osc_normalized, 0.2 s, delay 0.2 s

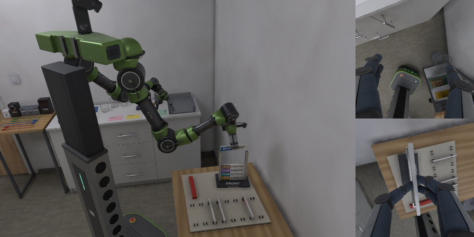R 449 -548 1065, -1 -22 -98, -79 -60 14, 3, tips 0 -10 145, 12 10 147, -12 10 146. L 714 221 972, 7 -1 -100, 39 -92 3, 126, tips 0 75 145, 12 -74 147, -12 -74 147. Base. Camera -591 -1088 1870, 65 59 -47, 64 -76 -6

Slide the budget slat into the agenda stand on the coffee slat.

[-0.005, -0.002, -0.048, 0.011, -0.009, -0.021, 1.00, 0.000, 0.000, 0.000, 0.000, 0.000, 0.000, 0.000, 0.000, 0.000, 0.000, 0.000, 0.000, 0.000, 0.000, 0.000, -1.00, 0.000, 0.000, 0.000, 0.000, 0.000, 0.000, 0.000, 0.000, 0.000, 0.000, 0.000, 0.000]
